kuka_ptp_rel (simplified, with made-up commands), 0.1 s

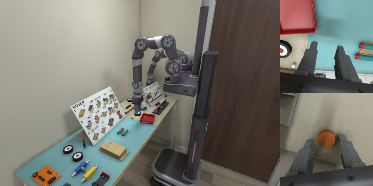R joints 22 77 10 68 0 25 38, 489 -358 37, -1 0 -100, 86 50 0, 46. L joints 21 16 66 98 -20 0 -2, 287 276 130, 0 0 -100, 1 100 0, 34. Torso joints 863. Base. Camera -215 1115 684, 46 -80 -38, -87 -49 -1

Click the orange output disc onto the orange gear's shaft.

R: PTP_REL {A1 0.01, A2 1.46, A3 -0.17, A4 -1.29, A5 0.00, A6 0.00, A7 -0.01}
